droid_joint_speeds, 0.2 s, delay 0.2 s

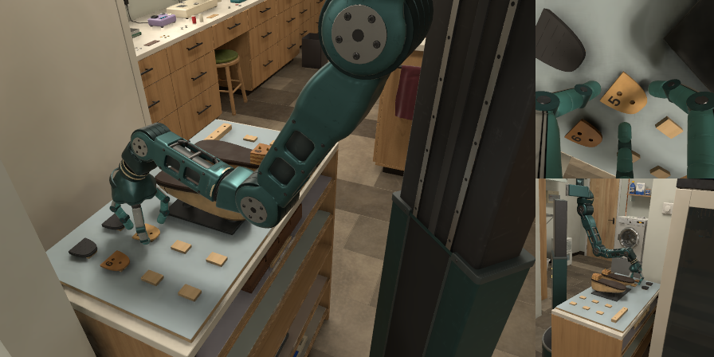R joints 50 22 84 11 -68 164, 410 -366 43, 1 0 -100, -82 57 0, 65, tips 0 -41 152, 35 20 152, -35 20 152. Torso joints 782. Base. Camera 351 427 664, -24 -79 -57, -94 33 -5

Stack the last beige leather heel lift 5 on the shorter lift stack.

[0.00, 0.00, -0.02, 0.00, 0.02, 0.00, 0.77, 0.000, -0.008, -0.007, -0.006, -0.002, -0.009, 0.008, -0.002, -0.009, 0.000, 0.000, 0.000, 0.00]
